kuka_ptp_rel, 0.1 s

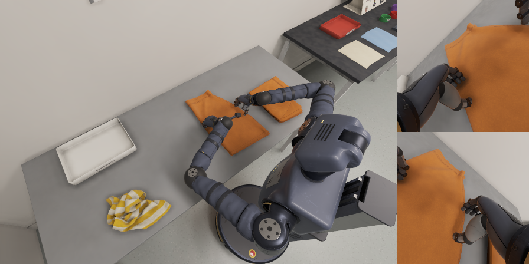R joints 14 81 -27 132 40 -73 74, 437 -369 853, 1 0 -100, 93 -37 1, 63, tips 15 8 124, 21 85 126, 4 85 125, -12 86 121, -27 85 110. L joints 72 -4 -90 82 38 -73 69, 515 -177 818, 1 0 -100, -92 38 -1, 48, tips 15 -15 124, 21 -78 126, 4 -78 125, -13 -73 122, -28 -74 109. Torso joints 624. Base. Camera 226 391 1817, 29 -42 -86, -82 -57 0

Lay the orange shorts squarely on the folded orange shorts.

R: GRIP(62.9)
R: SET_little({little_x 0.3, little_y -0.9, little_z 0.5})
L: GRIP(47.4)
